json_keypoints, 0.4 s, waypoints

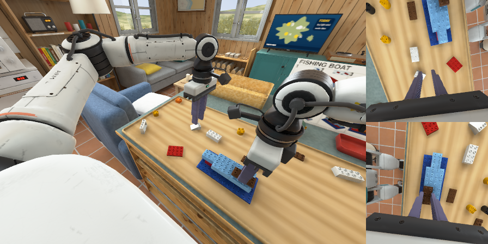R 382 5 83, 0 0 -100, 100 -4 0, 24. L 492 235 108, 0 0 -100, -99 11 0, 30. Base. Camera 138 50 432, 61 45 -65, 59 -80 0
{"right": {"points": [382.6, 4.8, 203.3, 360.2, 5.8, 83.3, 404.7, 3.8, 83.2]}, "left": {"points": [492.5, 234.8, 228.2, 467.8, 237.2, 108.2, 517.2, 232.0, 108.2]}, "base": [0.0, 0.0, 0.000]}

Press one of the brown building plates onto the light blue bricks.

{"right": {"points": [382.5, 4.7, 198.0, 366.2, 5.4, 78.0, 398.7, 4.0, 78.0]}, "left": {"points": [492.4, 234.8, 228.2, 467.6, 237.2, 108.2, 517.1, 232.0, 108.2]}, "base": [-0.2, 0.0, 0.000]}
